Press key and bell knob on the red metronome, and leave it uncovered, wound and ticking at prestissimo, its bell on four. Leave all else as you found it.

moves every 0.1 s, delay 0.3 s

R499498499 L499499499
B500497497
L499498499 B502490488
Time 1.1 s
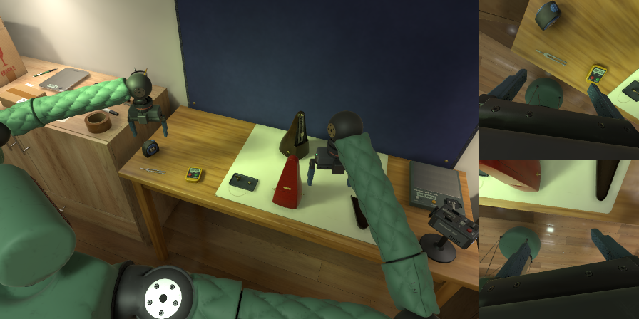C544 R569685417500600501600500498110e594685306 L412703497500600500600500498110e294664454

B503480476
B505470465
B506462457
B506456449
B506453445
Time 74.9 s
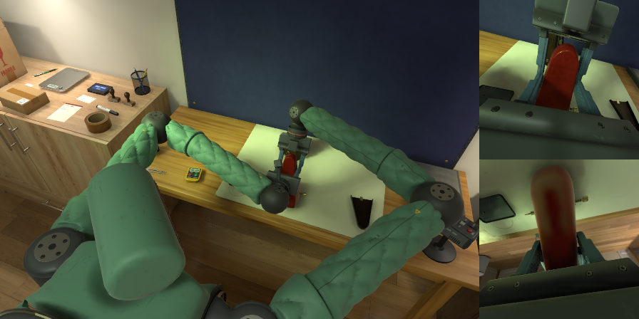C544 R545712458485591460594500466062e619656372 L544707455532532589594500466056e424678477

Le498501501
hold
hold
hold
hold
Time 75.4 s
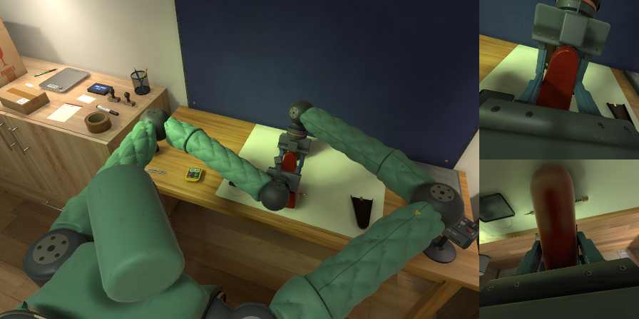C544 R545712457485591460594500466062e619657371 L544703455533530589594500466056e424675477

L494497487
L487495476e504502499
L474493476498500501500e491501503
L461491487497500501500e473501506
L449491505495500501500e450502510
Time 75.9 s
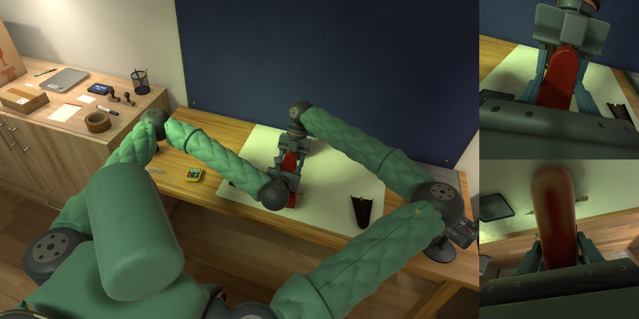C544 R545712457485590460594500466062e619656372 L543703453533530590594500466056e424675477

L444495519494500502500e436504509
L446494528492499503500e429502508
Re499504503 L452501530489499505500e431507504
Re499503503 L469506533484500506500e443509501
Re499507503 L484516535479500508500e458514499
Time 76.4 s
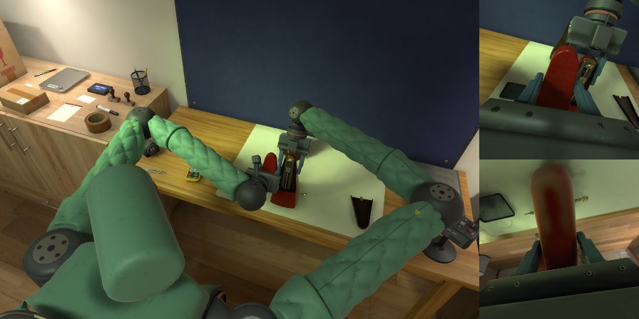C544 R545712457486591460594500466062e619656372 L524699450533536587594500465056e408674480

L492518538476500510500e469513499
L494519539474500510500e477514498
L495519539474500509500e484513498
L495517538474500509500
L495518536475501509500
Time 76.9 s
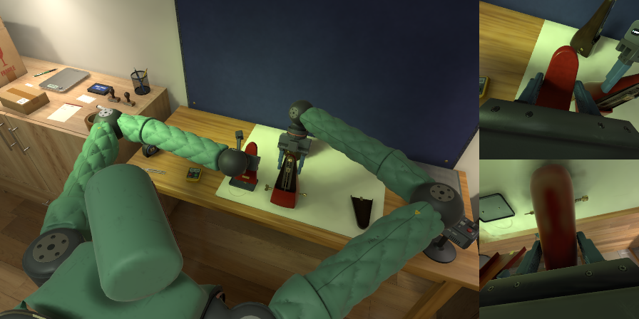C544 R545712457485591460594500466062e619657371 L509705468526565572594501465056e382678481

L495519536475501509500
L499524538475500509500
L503530539475500509500
L508535538477500509500
L510539539478501509500
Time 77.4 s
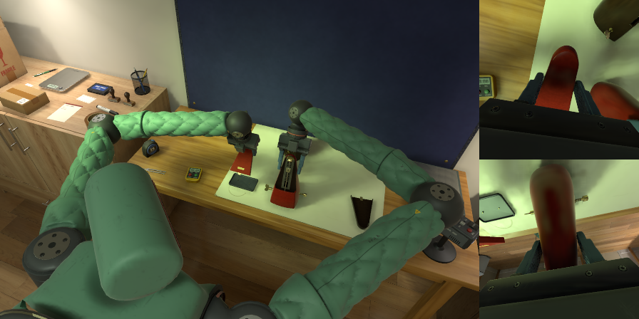C544 R545712457485591460594500466062e619656371 L507715488512593534593500464056e376683480

L510540535481501507500
L508537528485500505500e535518498
L505533519491500504500e529514498
L502526510496500502500
L500518504
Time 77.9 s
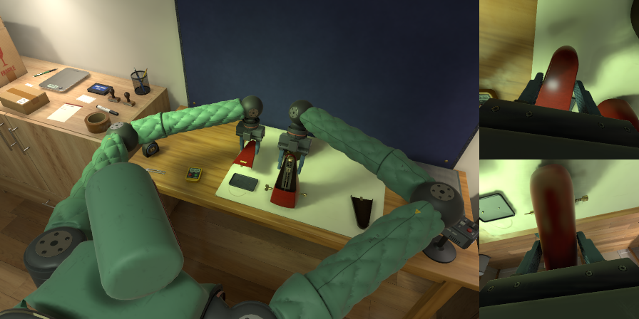C544 R545712457485590460594500466062e619656371 L511734508497600492593500463056e391693480

L499511502
L500504500
hold
hold
hold
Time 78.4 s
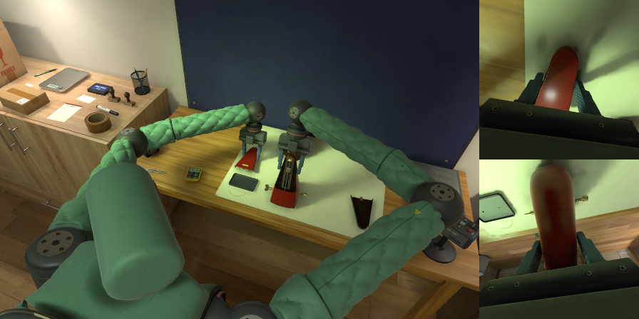C544 R545712457485591460594500466062e619656371 L513747514494598483593500464056e397698479

L498499500500500500516
hold
hold
hold
L499496499
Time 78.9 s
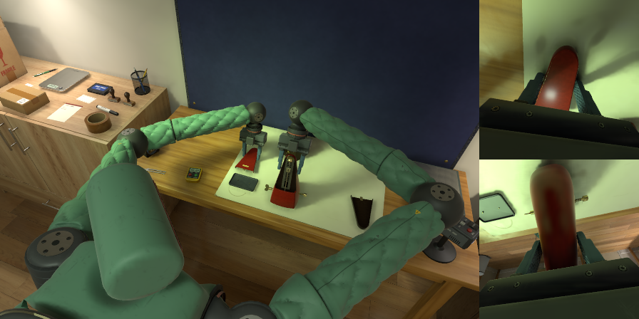C544 R545712457485591460594500466062e619656371 L513748514494598483593500464064e397699479

L499484499
L499471497501500500500
L496459489505500498500
L493456478510500496500e480481502
L489457467516500494500
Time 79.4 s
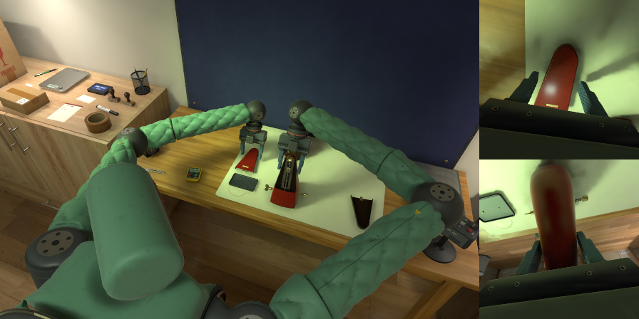C544 R545712457485590460594500466062e619656371 L513744514494598483593500464072e397698479

L488459459520500492500
L487463455522500491500
L487464456522499492500
L490467456522499492500
L494471455523500491500e490485499
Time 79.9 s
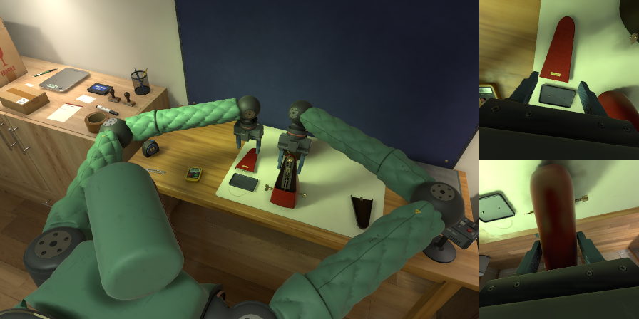C544 R545712457485591460594500466062e619656371 L509723499503600509593500464072e384688480

L501478455523500491500
L506485456523500491500
L510489457523500491500
L510488456524500491500
L510488455524500491500e534493502
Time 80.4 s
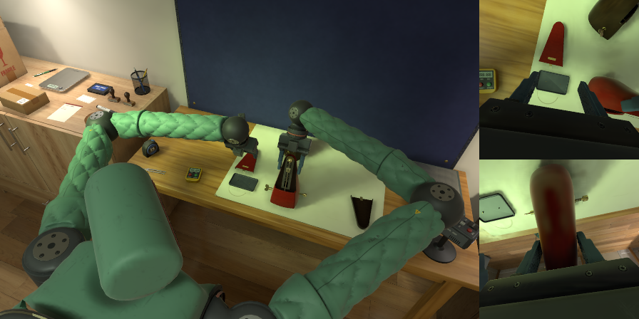C544 R545712457485591460594500466062e619656371 L506709476518586548594501465072e375680480

L511488456524500491500e540489501
L520489460523500491500e550492500
L530492467522500491500e560494496
L541494475520500492500e565493493
L546498481518500493500e562494491
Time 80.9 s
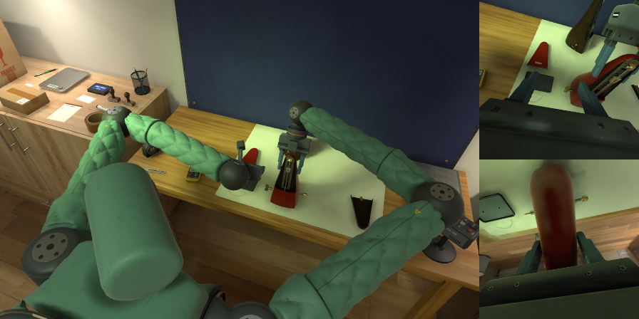C544 R545712457485591460594500466062e619656371 L512704454529554579594500465072e391675481

L542498487515500494500e554495489
L533500489511500495500e540497491
L523498492508500496500
L515499494505500498500
L507498498503500499500
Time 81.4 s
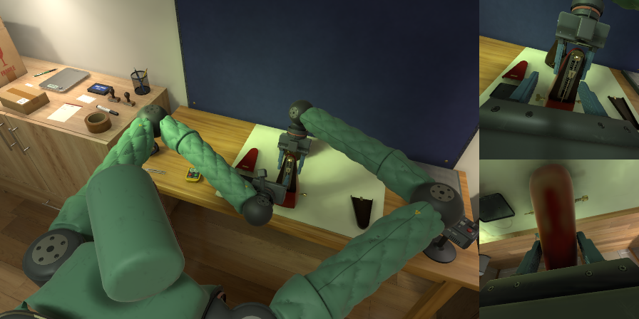C544 R545712457485590460594500466062e619657372 L533702443534522591594500465072e422671477

hold
hold
hold
L500496504500500500460
L502492509500500500460
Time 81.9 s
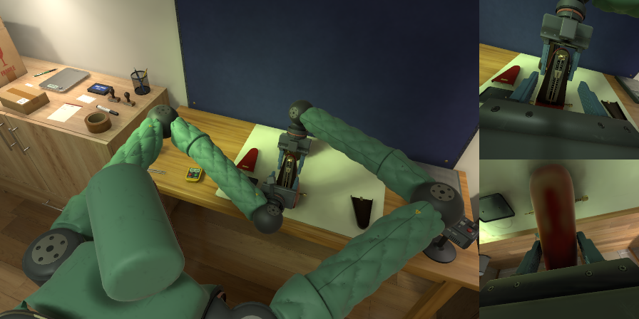C544 R545712457485590460594500466062e619656372 L539702441534515593594499465072e432669475

L504489514500500500460
L505487517500500500460e489493503
L505487518500500500476e490491502
L506489518
L506494518
